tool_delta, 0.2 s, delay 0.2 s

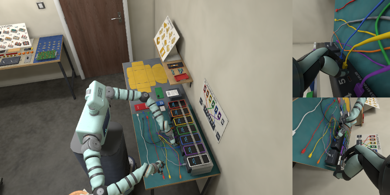R 70 1411 596, 55 82 -17, 30 0 95, 11, tips 15 23 91, 14 56 92, 6 37 63. L 203 1588 898, 59 80 11, -14 -3 99, 11, tips 13 -23 105, 12 -57 105, 5 -37 61. Base. Camera 1635, -3 75 67, 100 3 0

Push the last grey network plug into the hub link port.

R500500500500500500499t500500500i500499500m500500500 L497500466497500496499t500500499i500500500m500500502
